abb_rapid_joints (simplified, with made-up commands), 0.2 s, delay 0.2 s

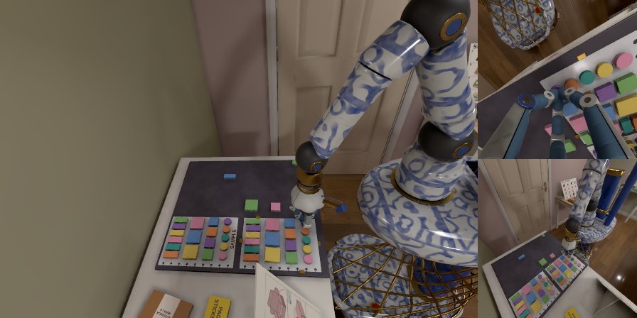R joints -18 22 -2 129 2 29 -16, 394 99 32, 0 0 -100, 86 51 0, 0, tips 0 -5 146, 6 4 146, -5 4 146. Torso joints 519. Base. Camera 473 565 715, 14 -72 -68, -99 -9 -11
MoveAbsJ [-18.4,21.8,-2.2,129.0,1.7,29.4,-15.7], v10, fine, tool0;
g_MoveTo 0.0;
Set_thumb [0.0,-5.2,146.1];
Set_index [5.9,3.6,146.0];
Set_middle [-4.8,3.9,146.4];
Set_torso [519.0];
Set_base [0.0,0.0,0.0];

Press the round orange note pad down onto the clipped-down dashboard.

MoveAbsJ [-21.6,22.3,-1.8,127.2,1.5,30.6,-12.0], v80, fine, tool0;
g_MoveTo 27.1;
Set_thumb [0.0,16.2,132.4];
Set_index [-19.2,-11.1,125.5];
Set_middle [22.2,-13.0,124.4];
Set_base [0.0,0.2,0.0];
